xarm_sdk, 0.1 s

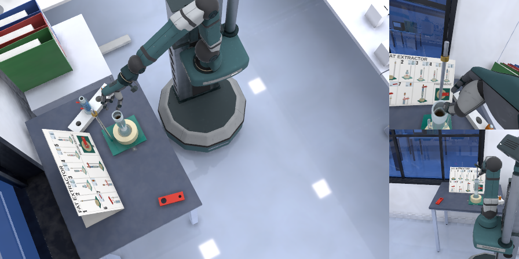R 190 -496 302, 46 -25 -85, -37 -93 8, 17, tips 16 25 124, 16 69 125, 6 44 73. Base. Camera 967 -401 1959, -31 11 -94, 37 93 -1
arm.set_servo_cartesian([190.2, -496.2, 301.7, 174.8, -31.1, -18.8])
arm.set_gripper_position(149)
arm.move_thumb(15.6, 24.5, 123.9)
arm.move_index(15.7, 69.1, 125.0)
arm.move_middle(6.2, 43.5, 73.4)
base.move(0.0, 0.0, 0.0)

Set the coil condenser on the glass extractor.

arm.set_servo_cartesian([170.1, -507.1, 307.7, 172.1, -23.7, -13.0])
arm.set_gripper_position(198)
arm.move_thumb(15.1, 20.7, 124.1)
arm.move_index(15.2, 72.9, 125.2)
arm.move_middle(6.1, 43.6, 74.7)
